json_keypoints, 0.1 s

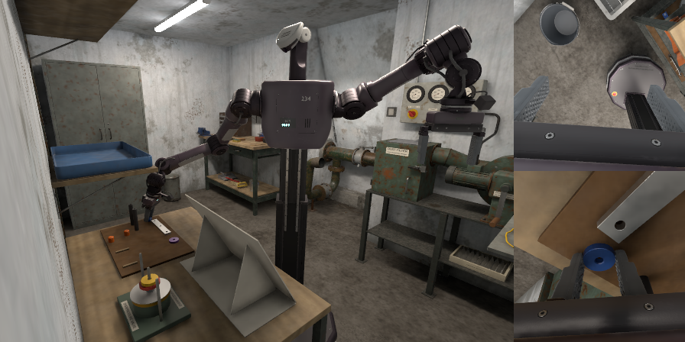R 62 -715 845, 2 -30 -95, 100 6 0, 34. L 499 375 1266, 0 0 -100, 0 -100 0, 110. Base. Camera 1223 -33 1410, -96 -11 -25, -12 99 0
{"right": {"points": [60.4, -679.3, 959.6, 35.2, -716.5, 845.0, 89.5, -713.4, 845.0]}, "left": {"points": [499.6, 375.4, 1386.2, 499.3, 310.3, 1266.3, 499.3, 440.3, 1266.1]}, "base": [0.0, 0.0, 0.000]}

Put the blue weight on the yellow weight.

{"right": {"points": [60.6, -679.2, 967.8, 40.4, -716.1, 853.3, 84.8, -713.5, 853.2]}, "left": {"points": [499.5, 375.4, 1386.3, 499.3, 310.1, 1266.4, 499.3, 440.1, 1266.2]}, "base": [-0.1, 0.0, 0.000]}
